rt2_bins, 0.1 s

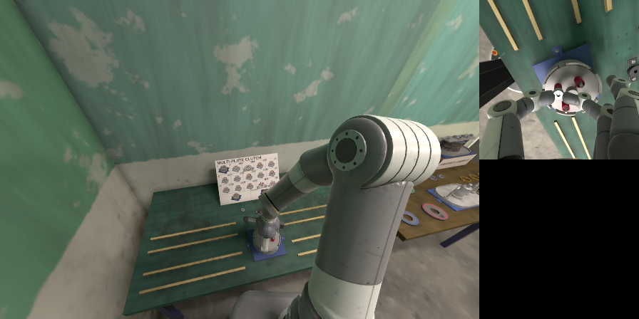R 398 52 96, 0 0 -100, 98 -18 0, 12, tips 0 -19 159, 30 95 176, 0 16 161, -30 103 173. Base. Camera 26 159 865, 78 2 -63, 3 -100 0

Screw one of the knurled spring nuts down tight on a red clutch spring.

0 128 128 128 128 128 88 255 128 128 128 128 128 128 128 128 128 128 128 128 128 128 128
